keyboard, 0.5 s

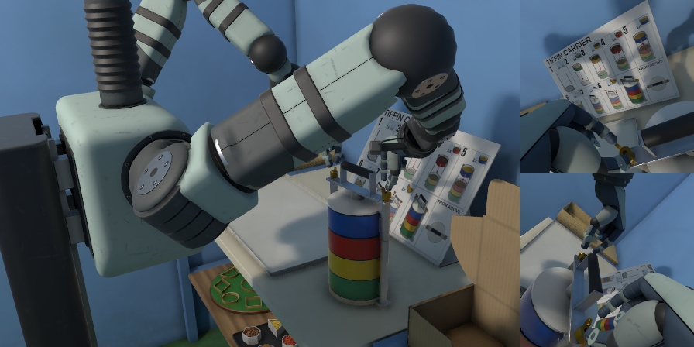R 211 379 902, -13 97 20, -6 -21 98, 8, tips 13 25 104, 13 54 105, 5 37 62, -8 34 56. L 128 380 1028, 13 97 -20, -57 -9 -81, 8, tips 12 -24 105, 13 -54 105, 6 -36 63, -8 -34 55. Base. Camera 654, -2 36 93, 100 6 0

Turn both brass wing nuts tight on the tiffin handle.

R> i4 q31 l6 L> s1 k4 q31 j7
